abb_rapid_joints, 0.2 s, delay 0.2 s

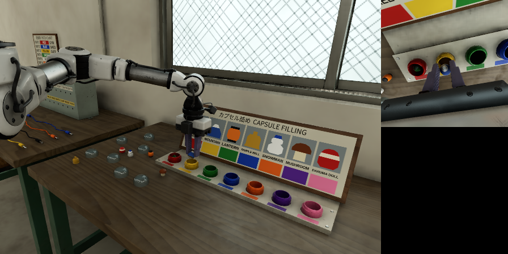R joints -43 98 98 102 -96 -80 -60, 743 -70 65, 0 -1 -100, 3 -100 1, 23. Torso joints 642. Base. Camera 137 -526 416, 75 58 -33, 62 -79 2
MoveAbsJ [-42.5,97.6,98.3,102.1,-95.9,-79.9,-60.0], vmax, fine, tool0;
g_MoveTo 22.7;
Set_torso [641.9];
Set_base [0.0,0.0,0.0];

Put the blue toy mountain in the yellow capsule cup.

MoveAbsJ [-42.3,96.3,99.4,101.8,-94.3,-79.0,-60.1], vmax, fine, tool0;
g_MoveTo 20.0;
Set_base [-0.2,0.2,0.0];
